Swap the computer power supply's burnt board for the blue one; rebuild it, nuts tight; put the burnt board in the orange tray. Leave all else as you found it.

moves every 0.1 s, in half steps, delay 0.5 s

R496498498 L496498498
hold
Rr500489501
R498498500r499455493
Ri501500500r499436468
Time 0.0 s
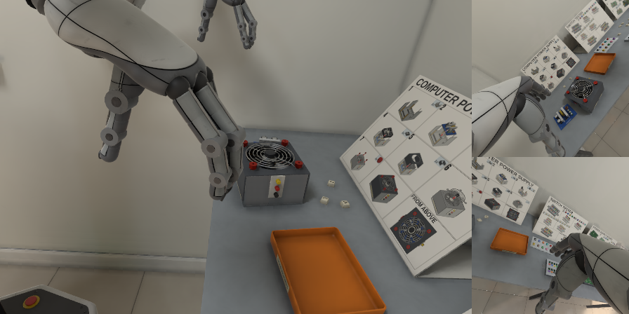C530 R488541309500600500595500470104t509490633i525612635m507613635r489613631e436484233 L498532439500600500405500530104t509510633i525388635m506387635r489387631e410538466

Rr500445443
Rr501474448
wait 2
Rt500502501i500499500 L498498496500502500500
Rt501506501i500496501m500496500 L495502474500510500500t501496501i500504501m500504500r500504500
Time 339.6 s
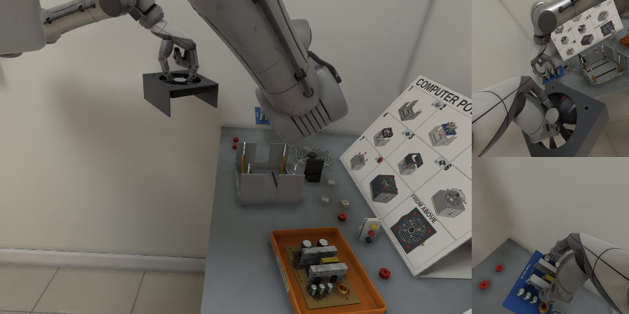C530 R535577456501600501504499600066t512510634i525592636m508592635r489545561e528537344 L470560447500600500404500473022t514476634i516425635m507451567r489453560e362536440

R486500393498492500500t502537493 Lt491471491
R488500401498494500500t502537493 Lt491471491
R489500414498496502500t502537493 Lt491471491
R493500434498496502500t501537493 Lt491471491
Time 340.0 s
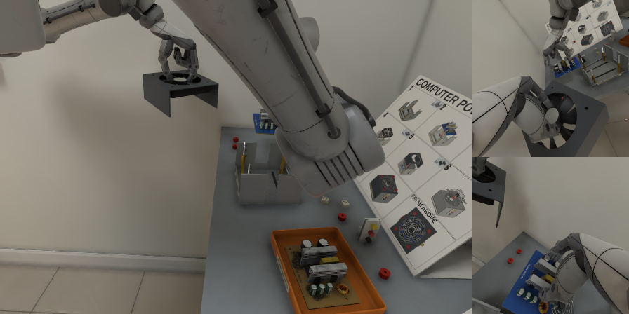C530 R532576435500600501500499600066t512510634i525592636m508592635r489547560e533543323 L470560447500600500404500473022t514476634i516425635m507451567r489453560e361536440

R494500454t501537493 Lt491471491
R495500472t501537493 Lt491471491
R497498484t501537493 Lt491471491
Rt501537493 Lt491471491
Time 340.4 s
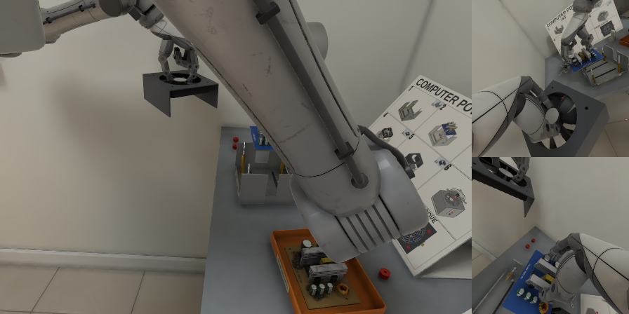C530 R530576413501600501495499600066t512510634i525592636m508592635r489547560e534547303 L470560447500600500404500473022t514476634i516425635m507451567r489453560e362536440

Rt501537493 Lt491471491
Rt501537493 Lt491471491
Rt501537493 Lt491471491
Rt501537493 Lt491471491
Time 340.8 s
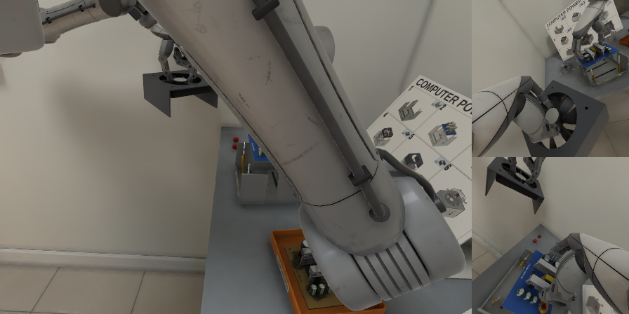C530 R528576403500600501494499600066t512510634i525592636m508592635r489547560e534547293 L470560447500600500404500473022t514476634i516425635m507451567r489453560e362536440

Rt501537493 Lt491471491
Rt501537493 Lt491471491
Rt501537493 Lt491471491
Rt501537493 Lt491471491
Rt501537493i500481498 Lt491471491
Rt501537493 Lt491471491
R498498498t501537493 Lt491471491
Rt501537493 Lt491471491
Rt501537493 Lt491471491
Rt501537493 Lt491471491
Rt501537493 Lt491471491
Rt501537493 Lt491471491
Rt501537493 Lt491471491
Rt501537493 Lt491471491
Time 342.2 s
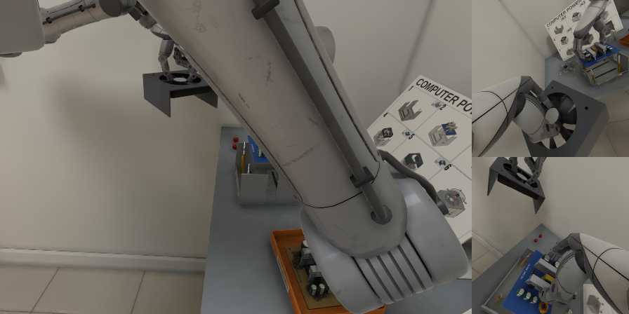C530 R528576402500600500494500600066t512510634i526592636m508592635r489547560e534547293 L470560447500600500404500473022t514476634i516425635m507451567r489453560e362536440

Rt501537493 Lt491471491
Rt501537492 Lt491471491
Rt501537492 Lt491471491
Rt501537493 Lt491471491
R498500498t501537493 Lt491471491
R500516500498502500500t501537493 Lt491471491
R500532500496504500500t501538493 Lt491471491
R500544498t501538493 Lt491471491
R498548498t501538493 Lt491471491
R498550498t501538492 Lt491471491
R498550498t501538492 Lt491471491
R498548498t501538492m497481496 Lt491471491
R500540498t501538493 Lt491471491
